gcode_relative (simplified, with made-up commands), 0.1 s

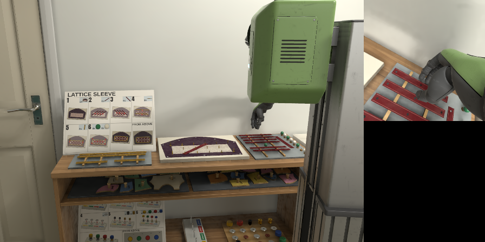R 0 -757 70, 12 24 -96, 25 -95 -20, 24, tips 15 27 124, 24 66 126, 6 67 126, -10 40 66. Base. Camera 222 863 548, 10 -96 -27, -100 -10 0

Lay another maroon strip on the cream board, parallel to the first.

G91 G1 X0.0 Y-2.8 Z-3.9 A-1.9 B1.0 C-0.3 S24.2
